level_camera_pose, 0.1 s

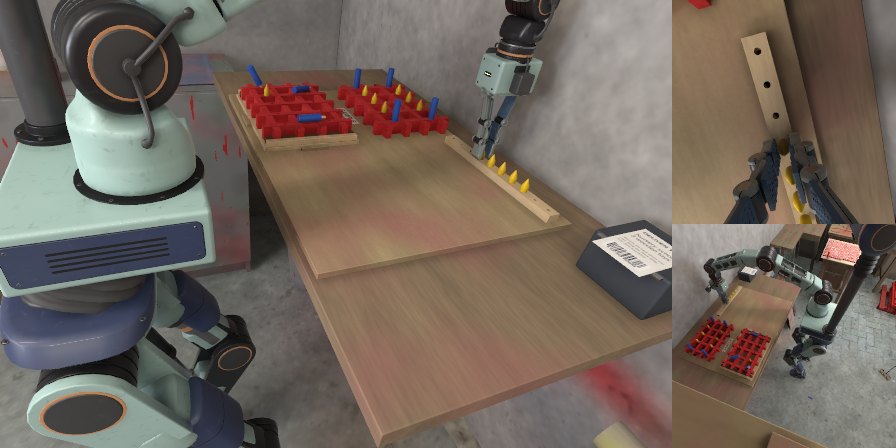R 347 358 796, 1 100 -1, 93 0 37, 13. Base. Camera 1273, 6 59 80, 100 -10 0
R587590449501600499593500537013 B500500500

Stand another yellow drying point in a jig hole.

R587589449501600499593500537000
